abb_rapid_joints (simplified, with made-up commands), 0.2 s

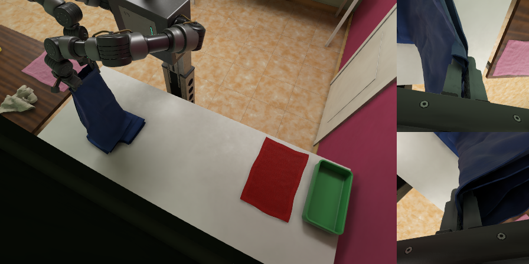R joints 123 21 -107 136 -62 15 -40, 373 -126 420, 3 6 -100, 91 -41 0, 4. L joints 114 -8 -108 78 -53 27 11, 519 -130 431, 0 -31 -95, 10 -95 31, 6. Torso joints 913. Base. Camera 747 731 1272, -38 -24 -89, -55 83 1
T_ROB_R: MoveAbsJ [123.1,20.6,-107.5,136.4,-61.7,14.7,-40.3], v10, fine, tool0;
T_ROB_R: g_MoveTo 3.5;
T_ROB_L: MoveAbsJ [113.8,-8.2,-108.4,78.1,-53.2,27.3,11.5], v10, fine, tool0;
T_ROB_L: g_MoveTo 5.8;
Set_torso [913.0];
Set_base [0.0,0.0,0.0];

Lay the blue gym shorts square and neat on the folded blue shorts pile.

T_ROB_R: MoveAbsJ [122.8,21.5,-107.7,137.0,-61.8,14.3,-41.6], v40, fine, tool0;
T_ROB_R: g_MoveTo 2.9;
T_ROB_L: MoveAbsJ [113.3,-8.6,-107.9,77.8,-53.0,26.2,12.5], v40, fine, tool0;
T_ROB_L: g_MoveTo 3.5;
Set_base [0.2,0.0,0.0];
